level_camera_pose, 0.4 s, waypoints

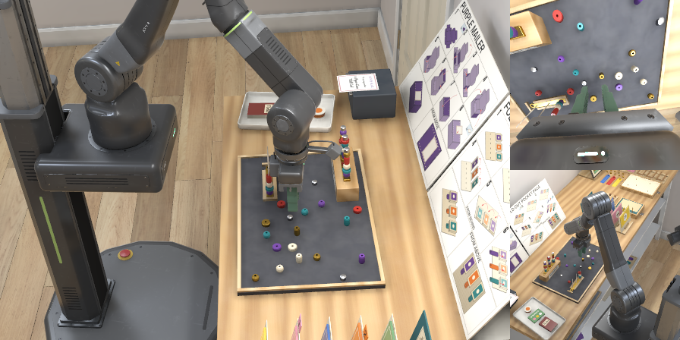R 10 1150 1277, -1 100 0, -11 0 -99, 25. Camera 1244, -4 64 77, 100 6 0
R503787569499600500489500401025

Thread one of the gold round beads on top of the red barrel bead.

R513799545500600500474500403025
